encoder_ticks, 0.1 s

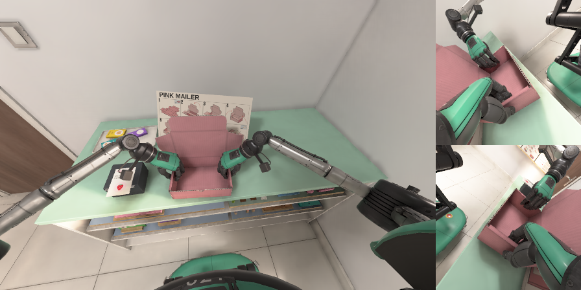R joints 39 43 -51 96 82 -66 -55, 435 -108 39, -1 -1 -100, 4 100 -1, 3, tips 14 40 124, 22 58 126, 5 58 124, -12 58 120, -29 57 109. L joints 46 44 -56 92 88 -67 -62, 447 118 50, 0 0 -100, 6 100 0, 4, tips 15 -37 124, 23 -55 125, 3 -56 125, -12 -56 121, -27 -55 110. Torso joints 279. Base. Head -8 42. Camera 122 -6 573, 67 -11 -73, -14 -99 2
2492,2541,1469,3142,2981,1303,1422,3,14,40,124,22,58,126,5,58,124,-12,58,120,-29,57,109,2573,2544,1407,3099,3054,1282,1347,4,15,-37,124,23,-55,125,3,-56,125,-12,-56,121,-27,-55,110,279,0,0,2048,1956,2525

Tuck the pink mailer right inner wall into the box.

2488,2546,1472,3144,2985,1307,1417,0,13,72,107,21,43,120,5,48,119,-11,52,117,-26,55,108,2572,2544,1406,3104,3047,1288,1361,0,20,-73,105,19,-37,116,4,-45,119,-12,-51,119,-25,-51,109,279,2,9,2048,1957,2525
